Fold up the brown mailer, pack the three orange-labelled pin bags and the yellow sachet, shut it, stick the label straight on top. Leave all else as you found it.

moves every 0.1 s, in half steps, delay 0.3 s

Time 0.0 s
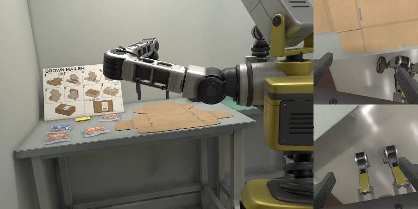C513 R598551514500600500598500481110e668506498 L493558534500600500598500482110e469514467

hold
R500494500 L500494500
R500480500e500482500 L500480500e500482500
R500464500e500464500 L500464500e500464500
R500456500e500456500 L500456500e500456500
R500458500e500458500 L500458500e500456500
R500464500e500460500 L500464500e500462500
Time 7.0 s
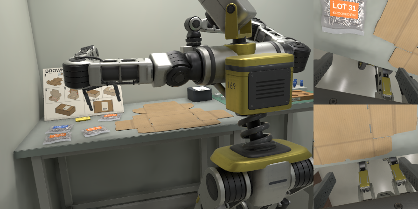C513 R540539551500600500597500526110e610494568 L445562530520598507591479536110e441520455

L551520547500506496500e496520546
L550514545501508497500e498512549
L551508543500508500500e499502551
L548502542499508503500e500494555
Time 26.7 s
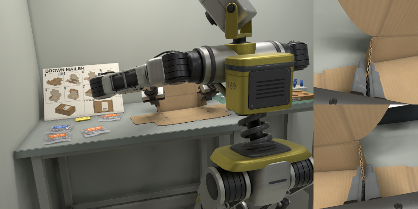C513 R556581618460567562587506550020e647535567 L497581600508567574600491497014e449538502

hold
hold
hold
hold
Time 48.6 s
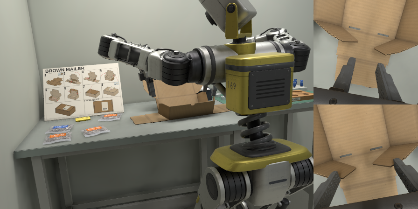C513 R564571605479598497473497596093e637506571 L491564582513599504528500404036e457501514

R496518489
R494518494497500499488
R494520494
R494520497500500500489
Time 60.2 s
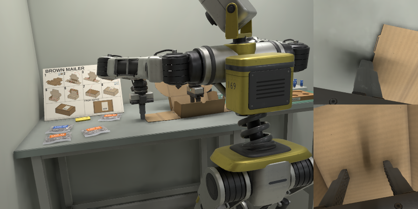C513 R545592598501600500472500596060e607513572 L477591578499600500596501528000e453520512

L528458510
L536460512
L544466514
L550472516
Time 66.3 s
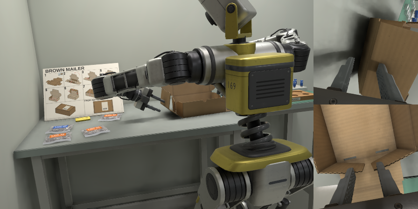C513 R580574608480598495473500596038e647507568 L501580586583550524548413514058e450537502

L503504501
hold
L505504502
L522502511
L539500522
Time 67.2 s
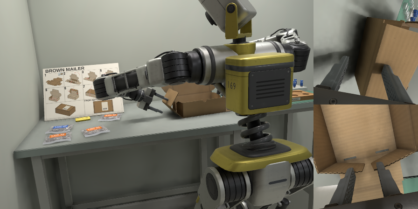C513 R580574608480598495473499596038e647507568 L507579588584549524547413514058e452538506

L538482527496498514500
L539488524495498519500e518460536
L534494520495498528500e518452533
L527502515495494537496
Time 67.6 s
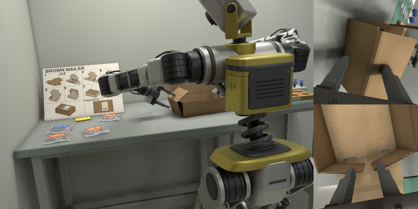C513 R580574608480598495473500596038e647507568 L516574594582553523551415514058e455534513

L518512508496490543500
L508518502500490546500
L505518502502490545500
L505518502501490547495
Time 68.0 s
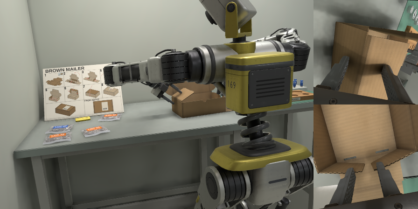C513 R580574608480598495473499596038e647506568 L523573598566571523568430519054e459523520

L503518501501492547500e539440529
L503518501503494546497
L502520499505496545500
L500522500505496545497
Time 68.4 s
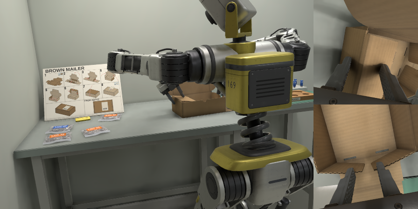C513 R580574608480598495473499596038e647507568 L524576598536589528587457524049e465511525

L497530499505496543500
L496534500507498542500
L489540497506500540500e559490529
L484542495504500537495
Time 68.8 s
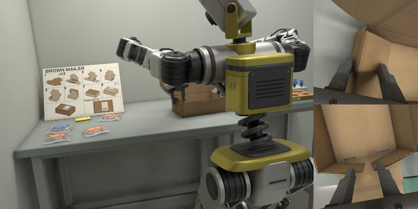C513 R580574608480598495473499596038e647507568 L524579598502594533596489527044e477503532

L478528494502500517500
L477512495504500498495
L481506495502500495500
R499510498 L487504498499498498495
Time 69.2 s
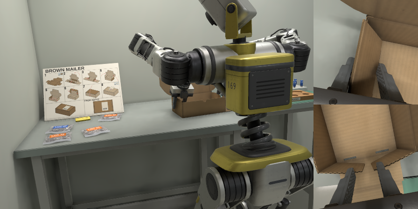C513 R580574608479598495473499596038e647507568 L521587597477590537595514527039e485502536

L496502500
L496502500498500501495
hold
L498502501498500501495
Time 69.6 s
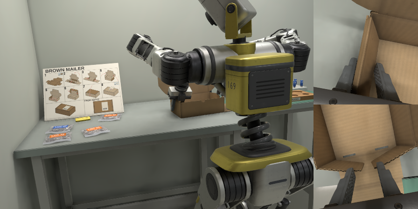C513 R579574608480598495473500596038e647507568 L519588597479590539596510527031e483502535

hold
L499502503498500501495
hold
L501502502499498503495
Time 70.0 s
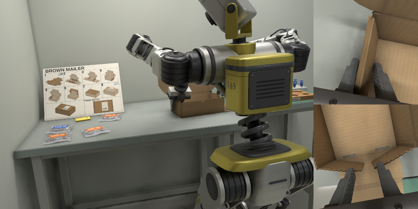C513 R579574608480598494473500596038e647507568 L518588596480590538596510527026e482502535

hold
L501502502499500503495
hold
L503502501499500503495
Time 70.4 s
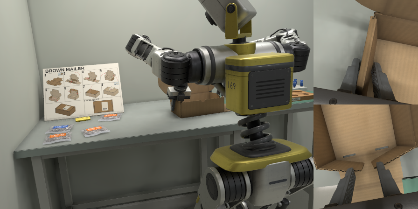C513 R579574608480598494473500596038e647507568 L518588596481590538596509527022e482502534

hold
hold
L504502503498500505495
L504502503498500505495
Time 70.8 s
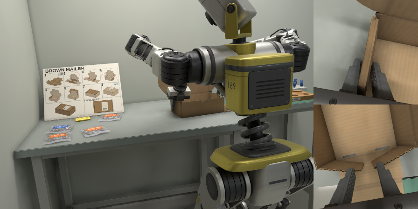C513 R579574608480598494473500596038e647507568 L518588596481590539596508527019e481502534

L505502502499500503504
hold
L505504502498498505504
hold
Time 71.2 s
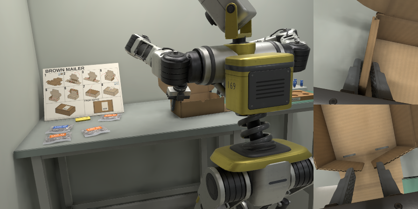C513 R579574608480598494473500596038e647507568 L518587596481590539596509527017e481502534

L507504501498500505504
hold
hold
L508504502498500505504
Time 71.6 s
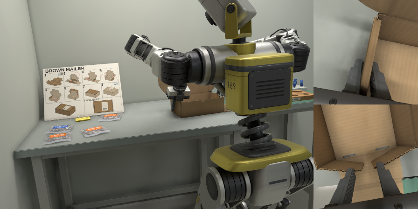C513 R579574608480598495473500596038e647507568 L517587596481590538596509527014e481502534

hold
hold
hold
hold
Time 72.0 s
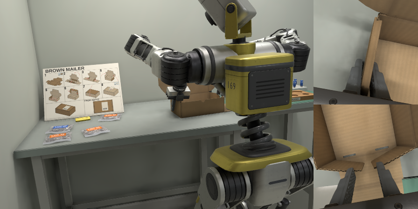C513 R580574608480598495473500596038e647507568 L517587597481590539596509527013e481502534

hold
hold
L507502501501498497500
L506502499503498489500
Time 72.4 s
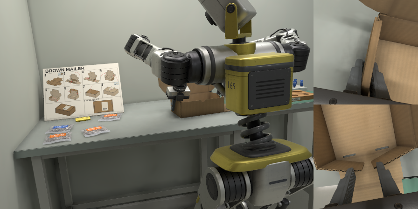C513 R580574608480598495473500596038e647507568 L517587597481590539596509527013e481502534

L504502498504498486504
L504500498504500486504
L502498499502500492500
hold
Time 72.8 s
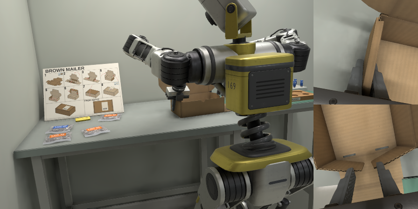C513 R580574608480598494473500596038e647507568 L518587596487591540596502527009e477503532

L500496500502500495504
hold
L501498502
L501498502
R499504498
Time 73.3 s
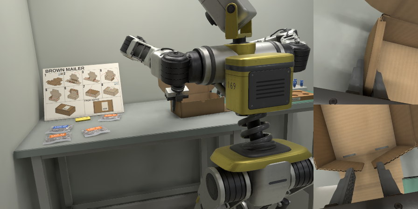C513 R579574608480598494473500596038e647507568 L518588596489591541596499529009e476503532

R495484498502498495500 L500498500499502498500
R486466496502498492500 L495500496498500501500
R475470496502500492500 L472500490
R471490493502500495500 L450500484
R467500491502500495500 L439502481
R466502489502500495500 L439502481e450512464
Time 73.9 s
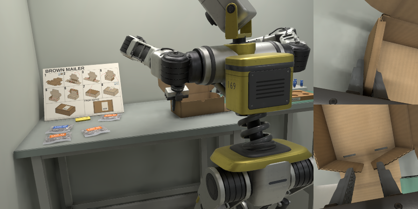C513 R577570608483598495472500596038e643504568 L517587596488591540596500528008e475503531

R467502491502500495500 L438500484500500500500
R470508491502500495500 L441502485
R478530494503500494500 L462508489498500505500
R485552497502500492500e470512508 L485516494498500513500e503512505
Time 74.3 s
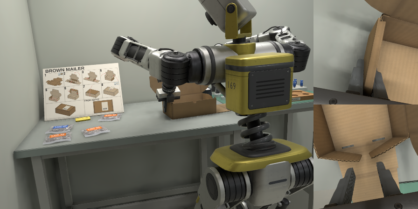C513 R570570606488599496472500596038e637503570 L503588592488591540596500528008e464505523

R467542491501500490500e452508508 L494526497495500516500e515520519
R438520484502500492508e432502506 L494532497494498517500e514522522
R423508481502500492500 L494534497494498515504
R423504481502500492531 L494534497493498513504
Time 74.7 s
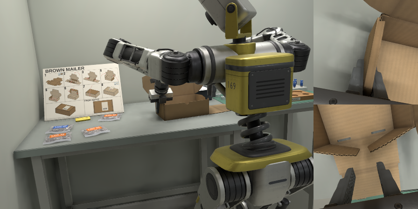C513 R566577604494600498472500596038e628505572 L497588590486590541596502527009e461506520

R425502480 L493532495492496511504
R430502481500500500535
R456502490500500500500
L495532496494498510500
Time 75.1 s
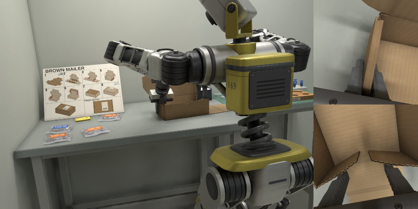C513 R550578599500600500472500596076e612506571 L497588590484590541596505527011e462507521

hold
R499496503498500501490
R505468504498500501490e510478497
R516440509499500503490e523462496
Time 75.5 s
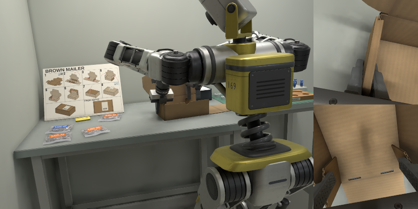C513 R542578597500600500472500596110e607507571 L497588590483590541596506527011e462508521

R543444515498500505490e555466500
R569464521496500509460e582480503
R579482527497506511460e590492501
R578494525496514509475e583500497
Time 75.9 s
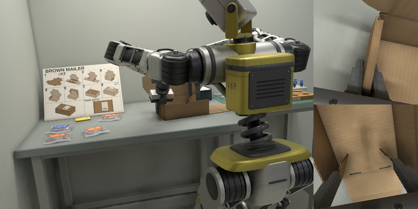C513 R545569598498600500472500596090e613501571 L497588590483590541596506527011e462508521

R567504522496526505500e563500495
R557514521498538501494
R549522519498546496500
R544526517496552497495
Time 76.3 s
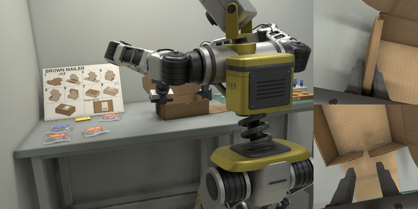C513 R562566603491600498480500598035e631500570 L497588590483590541596506527011e462508521

R542528513496554497500
R543526515497554495495e520500496
R543526515497554495500e516496496
R543526515498554496495e519502497
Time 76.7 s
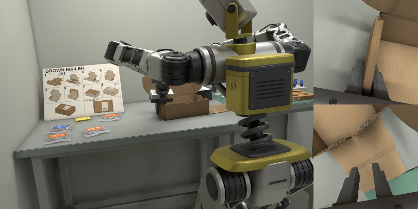C513 R573570606491600500516502599023e638501569 L497588590483590541596506527011e462508521

R543526515498554496500e519506497
R543528515498554496495e516502496
R543526515498554496500
R542526513498552496493
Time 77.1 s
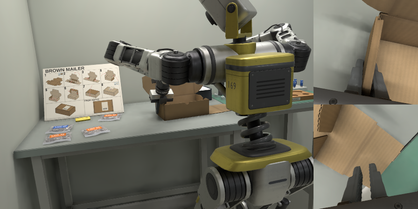C513 R582575609495600501555502584013e642502568 L497588590483590541596506527011e462508521

R542526513498552496500e520520498
R540528514498552496500e518524499
R532532512496542497500
R521536509498530496500
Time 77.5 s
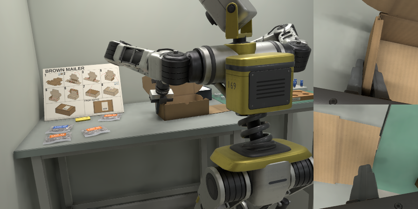C513 R592581612498600501584501555000e646504567 L497588590483590541596506527011e462508521

R509542504499516498500
R499544503
R498530501
R498510501500500500500
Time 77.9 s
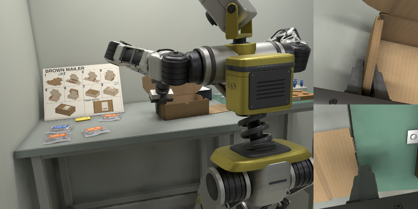C513 R598588613500600500596500529000e647508568 L497588590483590541596506527011e462508521

hold
hold
hold
hold
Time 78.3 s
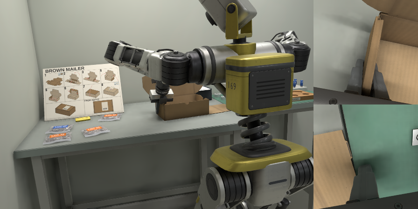C513 R598592613500600500596500528000e647510568 L497588590483590541596506527011e462508521

R499504503
R498504505
hold
L495530496
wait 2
R494506501
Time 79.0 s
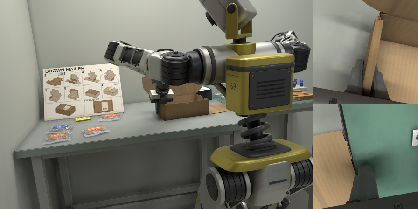C513 R598592613500600500596500528000e647510568 L497588590483590541596506527011e462508521

R486506499
R480506497
R482506496
hold
R493504499
R492496498498502501500
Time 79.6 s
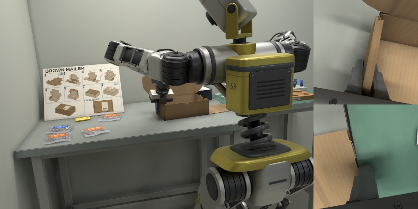C513 R596592613500600500596500528000e645510569 L497588590483590541596506527011e462508521

R490484499
R487472498
R484464495e498476496
R477460495
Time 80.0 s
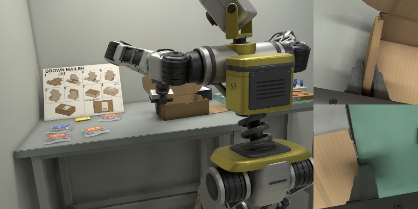C513 R596591613501600500596499527000e645509569 L497588590483590541596506527011e462508521

R468458492
R457460489
R452466488
R447476486
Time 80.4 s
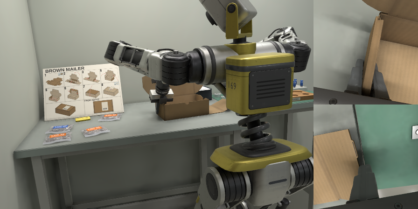C513 R593582612501600500596499527000e644504568 L497588590483590541596506527011e462508521

R449488487
R490506499
R534520511e523508496
R553530517500500504500e536508491
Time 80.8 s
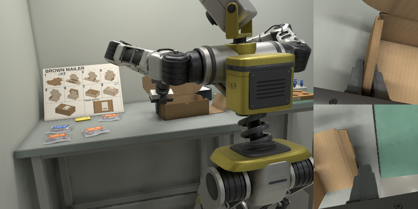C513 R583575609501600500596499527000e639501569 L497588590483590541596506527011e462508521

R550532516498500508500e541518491
R536530512491500525500e553536489
R524528510487500542500e560548485
R516526507486500549500e557552482
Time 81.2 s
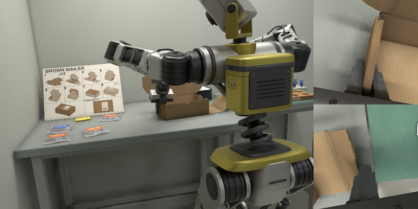C513 R592580612497600499596503527000e646504568 L497588590483590541596506527011e462508521

R510524506487500551500e548554483
R502522504487500551500
R498520501488500548500
R498514501491500530500
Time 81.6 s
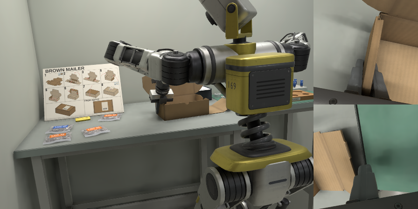C513 R596586613463592489589538525000e658515564 L497588590483590541596506527011e462507521

R499506503
hold
hold
R480504497497500511500
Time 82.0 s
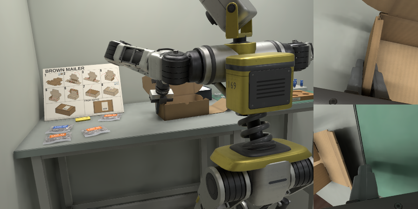C513 R596588613443581484578559522000e661523562 L497588590483590541596506527011e462507521

R464504493492500523500
R467492493491500530500
R475476496491500533500
R469482494492500523500
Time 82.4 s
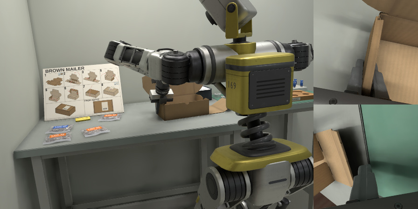C513 R592588612437575482572566521000e661525562 L497588590483590541596506527011e462507521

R457500489497500511500
R449516487501500502500
R453520489501500497500
R452496488496498505500 L495530496
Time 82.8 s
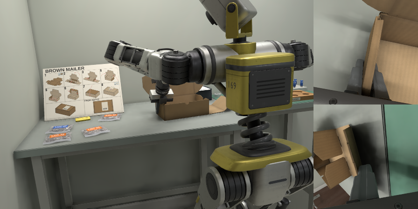C513 R585585610425563479560578517000e660529562 L497588590483590541596506527011e462507521

R467464493494500515500e501516497
R466452492496500518500
R464460493495500516540
R480492497495500512540
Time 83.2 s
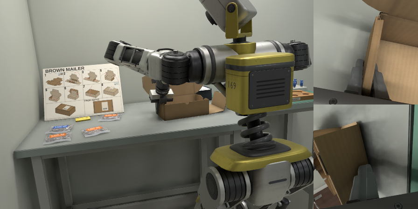C513 R577583607422559478557581516000e659531563 L497588590483590541596506527011e462508521

R501526502496500509540e495536496
R502526504498500505530
R494512501
R491502500
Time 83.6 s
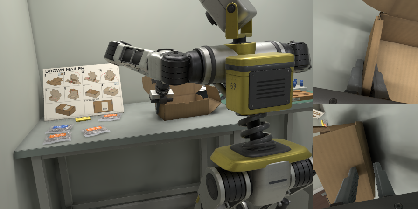C513 R574580606417550476548586514040e659535562 L497588590483590541596506527011e462508521

hold
hold
R475502500
R453500498
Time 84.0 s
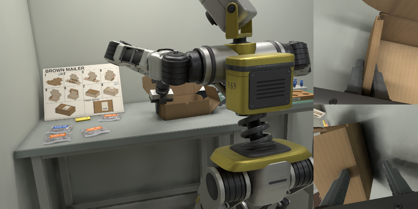C513 R573580606416549476547587514058e658537562 L497588590483590541596506527011e462508521

R445492500
R446488502
R450482505501502493500
R454478507501502490500
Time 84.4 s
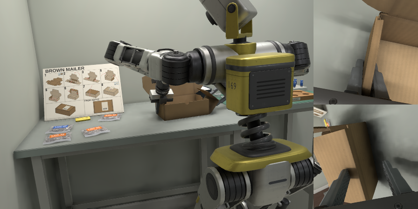C513 R566578605416549476547587514058e655537563 L497588590483590541596506527011e462508521

R453482506504502486500
R455488505505502481500e464462522
R461498503510504472500
R470506500516506466496
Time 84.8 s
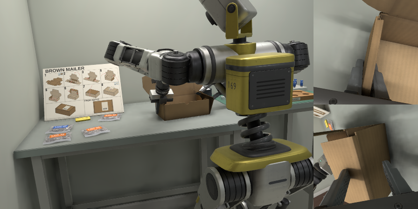C513 R555574605419554477552584515058e649533567 L497588590483590541596506527011e462508521

R481512499520508462500
R491516500522510461500
R493518499524510461500
R496518500525508463495e462438505
